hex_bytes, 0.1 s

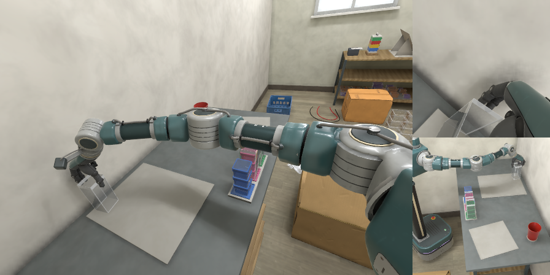R -463 441 456, -1 100 -3, -95 0 31, 72, tips 15 3 125, 24 91 126, 6 89 125, -10 40 66, -21 39 60. Base. Camera 577, -7 56 83, 99 13 0

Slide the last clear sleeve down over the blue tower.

8008008008008008005108018188008007F38008007E0800800800800800800800800800800
